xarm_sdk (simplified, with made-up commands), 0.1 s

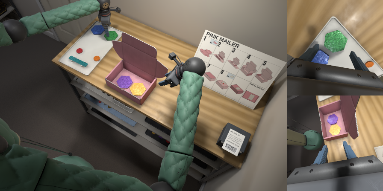R 741 -411 228, -3 57 -82, 100 -2 -6, 50. L 985 149 72, 0 0 -100, -84 -54 0, 100. Base. Camera 216 -646 1095, 40 28 -87, 54 -84 -2
right.set_servo_cartesian([740.8, -410.6, 228.1, -176.1, -35.0, 86.7])
right.set_gripper_position(384)
left.set_servo_cartesian([984.9, 149.3, 72.4, 179.9, 0.1, -57.1])
left.set_gripper_position(771)
base.move(0.0, 0.0, 0.0)

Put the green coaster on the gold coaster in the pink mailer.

right.set_servo_cartesian([740.9, -410.6, 228.1, -176.1, -35.0, 86.7])
left.set_servo_cartesian([984.1, 150.1, 63.7, 179.9, 0.2, -57.1])
